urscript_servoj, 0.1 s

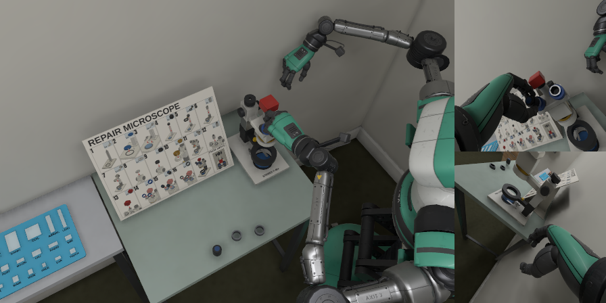R joints 97 87 -82 92 117 -68 -50, 502 -422 132, 0 0 -100, 64 77 0, 46, tips 15 16 125, 24 77 126, 6 77 125, -10 40 66, -21 39 59. L joints 102 37 -75 120 40 -54 58, 523 -81 293, 45 -37 -81, -62 53 -58, 20, tips 15 -29 124, 23 -64 125, 6 -64 125, -10 -43 56, -22 -41 51. Torso joints 178. Base. Camera 479 617 1229, 13 -52 -84, -96 -27 2
servoj([1.6946, 1.5103, -1.4291, 1.5971, 2.0499, -1.1806, -0.8714]) # right
rq_move(134) # right
set_thumb([0.015, 0.016, 0.125]) # right
set_index([0.024, 0.077, 0.126]) # right
set_middle([0.006, 0.077, 0.125]) # right
set_ring([-0.010, 0.040, 0.066]) # right
set_little([-0.021, 0.039, 0.059]) # right
servoj([1.7717, 0.6380, -1.3081, 2.1026, 0.7065, -0.9343, 1.0131]) # left
rq_move(201) # left
set_thumb([0.015, -0.029, 0.124]) # left
set_index([0.023, -0.064, 0.125]) # left
set_middle([0.006, -0.064, 0.125]) # left
set_ring([-0.010, -0.043, 0.056]) # left
set_little([-0.022, -0.041, 0.051]) # left
set_torso([0.178])
set_base([0.000, 0.000, 0.0000])

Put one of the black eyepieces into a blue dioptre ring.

set_thumb([0.015, 0.016, 0.124]) # right
set_little([-0.021, 0.039, 0.060]) # right
servoj([1.7710, 0.6384, -1.3082, 2.1020, 0.7055, -0.9334, 1.0123]) # left
rq_move(240) # left
set_thumb([0.016, -0.042, 0.120]) # left
set_index([0.022, -0.058, 0.123]) # left
set_middle([0.006, -0.058, 0.123]) # left
set_ring([-0.010, -0.042, 0.056]) # left
set_little([-0.021, -0.041, 0.051]) # left
set_base([0.000, 0.000, -0.0005])
